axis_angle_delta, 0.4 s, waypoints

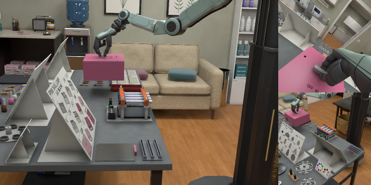R 728 -406 246, 6 0 -100, 100 -1 6, 8, tips 19 43 148, 31 70 150, 8 70 150, -13 51 68. Base. Camera 698 1608 577, -10 -96 -27, -100 9 4

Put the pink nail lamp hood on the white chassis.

position: -4.1 13.3 3.6; rotation: 0.37 0.85 0.38 0.2; gripper: 0.0; thumb: 0.3 2.4 -0.9; index: -0.2 -1.3 -0.5; middle: -0.1 -1.1 -0.5; ring: 0.0 -0.1 0.0
